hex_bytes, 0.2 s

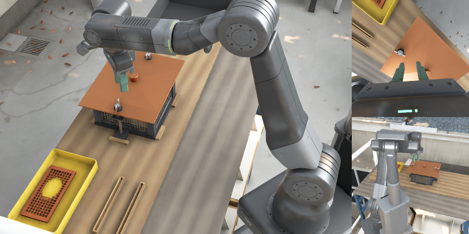R -158 848 921, 0 100 0, -42 0 91, 32. Camera 1894, -1 73 68, 100 1 0

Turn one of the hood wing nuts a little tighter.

8927718298007FE548B64
